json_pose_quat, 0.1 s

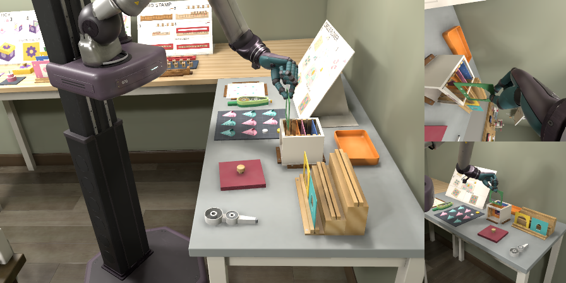R 521 246 206, 48 -60 -64, 85 50 18, 0, tips 15 40 124, 17 52 125, 7 45 62, -10 43 56, -22 41 51. Base. Camera 981 -693 669, -54 67 -50, 81 59 -8
{"arm": {"position": [0.521, 0.246, 0.206], "rotation": [0.403, 0.482, 0.765, -0.139], "gripper": 0.000, "thumb": [0.015, 0.040, 0.124], "index": [0.017, 0.052, 0.125], "middle": [0.007, 0.045, 0.062], "ring": [-0.010, 0.043, 0.056], "little": [-0.022, 0.041, 0.051]}, "base": [0.000, 0.000, 0.000]}

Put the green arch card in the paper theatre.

{"arm": {"position": [0.521, 0.245, 0.198], "rotation": [0.412, 0.482, 0.763, -0.129], "thumb": [0.016, 0.052, 0.120], "index": [0.019, 0.040, 0.121], "little": [-0.021, 0.041, 0.051]}}
